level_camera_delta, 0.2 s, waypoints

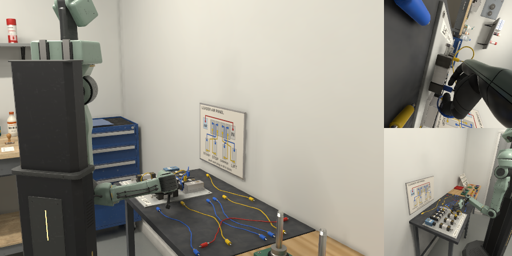R -80 599 1670, 53 37 76, -80 -6 59, 13, tips 23 34 129, 23 79 131, 8 52 89, -14 48 80. Base. Camera 651, 0 19 98, 100 0 0

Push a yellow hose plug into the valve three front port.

R499499499500500500499t500501500i500500500m500500500r500500500 B500500500
